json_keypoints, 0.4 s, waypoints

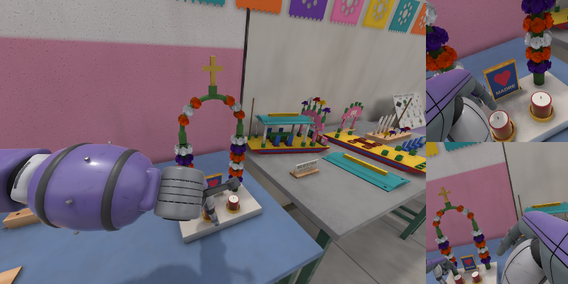R 304 -370 360, 17 76 -63, 98 -5 21, 36, tips 15 12 125, 15 81 126, 6 44 74, -10 40 66. L 511 -36 105, 8 -32 -94, -98 -20 -1, 45, tips 15 -6 125, 15 -88 126, 6 -44 74, -10 -40 66. Base. Head -6 26. Camera 210 -9 453, 90 -9 -43, -10 -99 0
{"right": {"points": [282.7, -461.0, 435.2, 276.6, -368.4, 354.3, 330.8, -371.4, 365.7], "thumb": [14.6, 11.8, 124.6], "index": [14.9, 81.1, 125.6], "middle": [6.0, 43.5, 73.8], "ring": [-9.6, 40.1, 65.7]}, "left": {"points": [501.4, 3.3, 218.0, 478.7, -42.1, 104.5, 542.6, -29.3, 105.3], "thumb": [14.5, -5.7, 124.6], "index": [15.0, -88.1, 125.6], "middle": [6.0, -43.5, 74.1], "ring": [-10.0, -40.2, 66.0]}, "base": [0.0, 0.0, 0.000], "head": [-0.105, 0.449]}

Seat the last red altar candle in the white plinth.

{"right": {"points": [283.0, -461.1, 435.3, 276.9, -368.5, 354.3, 331.1, -371.5, 365.8], "thumb": [14.7, 11.4, 124.6], "index": [14.9, 81.3, 125.6], "middle": [6.1, 43.5, 73.9], "ring": [-9.7, 40.4, 65.1]}, "left": {"points": [413.7, -33.7, 217.5, 389.9, -79.2, 104.0, 455.7, -66.0, 104.7], "thumb": [14.6, -4.1, 124.5], "index": [15.1, -89.2, 125.6], "middle": [6.0, -43.5, 74.2], "ring": [-10.0, -40.2, 65.6]}, "base": [0.1, -0.2, 0.000], "head": [-0.104, 0.451]}
